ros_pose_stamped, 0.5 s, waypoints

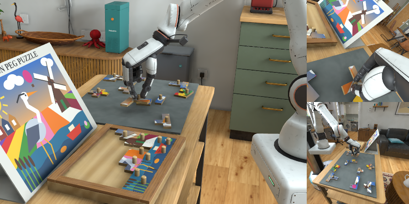R 542 -290 829, 0 0 -100, 97 25 0, 0, tips 22 52 177, 23 81 179, 9 62 96, -14 59 85, -30 57 78. Base. Camera 555 983 1301, -5 -93 -37, -100 4 3
pose: {position: {x: 0.5415, y: -0.2904, z: 0.8295}, orientation: {x: 0.611, y: 0.792, z: 0.000, w: 0.003}}
gripper: {position: 0.0000}
thumb: {thumb_x: 0.0215, thumb_y: 0.0517, thumb_z: 0.1767}
index: {index_x: 0.0225, index_y: 0.0809, index_z: 0.1786}
middle: {middle_x: 0.0094, middle_y: 0.0622, middle_z: 0.0957}
ring: {ring_x: -0.0145, ring_y: 0.0587, ring_z: 0.0851}
little: {little_x: -0.0303, little_y: 0.0570, little_z: 0.0775}
base: {forward: 0.0000, left: 0.0000, turn_left: 0.000}

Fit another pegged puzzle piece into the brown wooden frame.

pose: {position: {x: 0.5467, y: -0.1137, z: 0.8557}, orientation: {x: 0.595, y: 0.804, z: 0.004, w: 0.001}}
thumb: {thumb_x: 0.0217, thumb_y: 0.0559, thumb_z: 0.1754}
index: {index_x: 0.0238, index_y: 0.0763, index_z: 0.1768}
middle: {middle_x: 0.0093, middle_y: 0.0624, middle_z: 0.0959}
ring: {ring_x: -0.0148, ring_y: 0.0592, ring_z: 0.0848}
little: {little_x: -0.0300, little_y: 0.0569, little_z: 0.0782}
